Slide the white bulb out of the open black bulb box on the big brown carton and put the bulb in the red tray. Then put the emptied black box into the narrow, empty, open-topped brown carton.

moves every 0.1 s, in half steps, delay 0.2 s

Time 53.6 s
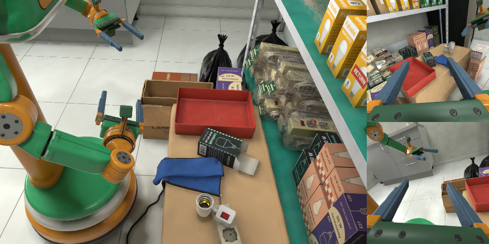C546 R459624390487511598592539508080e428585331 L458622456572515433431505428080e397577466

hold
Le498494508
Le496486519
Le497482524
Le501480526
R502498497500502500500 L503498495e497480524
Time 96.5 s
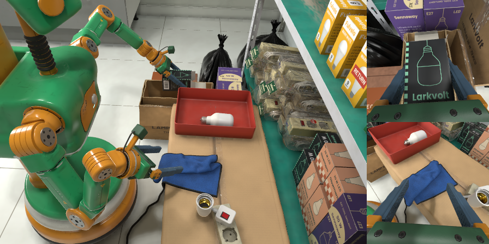C546 R492658365558563553567500426080e439668332 L504698503571570498497500400068e425621496

L499528502
L498548503500502500500
L499558502
L497564501
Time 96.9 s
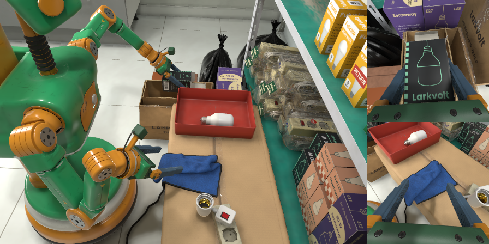C546 R492658365557563553567500426080e440668332 L504703503571571497496500400068e428625496

L499568502502500501500
L499568502
L499564502
L497556501
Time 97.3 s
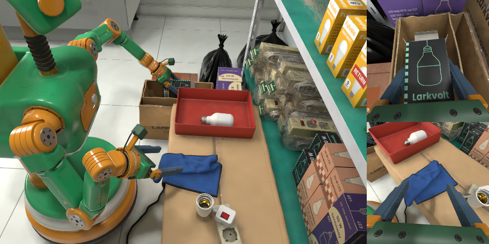C546 R492658365557563553567500426080e440668332 L504717504571570496495500400068e431638493

L498542499
L500532500
L499526502
L499522502
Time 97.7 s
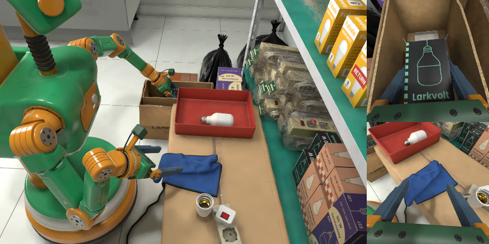C546 R492658365557563553567500426080e440668332 L504728504571570496495500400068e434647488

L500510500
hold
hold
hold
